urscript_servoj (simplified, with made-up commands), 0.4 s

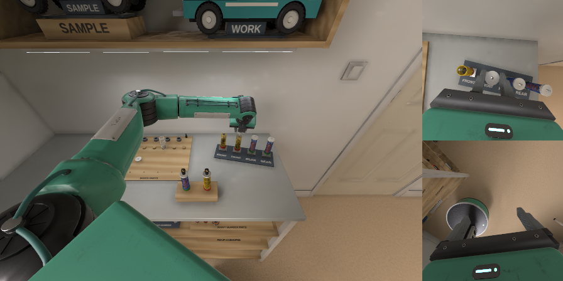R joints 12 78 -16 126 -102 94 -142, 413 -429 145, 0 0 -100, 0 -100 0, 110. L joints 86 37 -94 88 58 -77 -100, 746 240 167, 45 19 -87, 39 -92 0, 31. Torso joints 658. Base. Head 31 41. Camera 127 42 657, 64 38 -66, 51 -86 0
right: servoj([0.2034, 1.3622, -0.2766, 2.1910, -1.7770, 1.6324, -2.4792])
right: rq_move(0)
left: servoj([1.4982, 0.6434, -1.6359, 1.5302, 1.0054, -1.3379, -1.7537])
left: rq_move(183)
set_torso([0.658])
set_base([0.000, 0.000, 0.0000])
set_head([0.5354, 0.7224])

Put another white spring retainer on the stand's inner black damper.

left: servoj([1.4846, 0.6428, -1.6403, 1.5270, 0.9933, -1.3259, -1.7481])
left: rq_move(255)
set_base([0.000, 0.000, -0.0002])
set_head([0.5324, 0.7227])
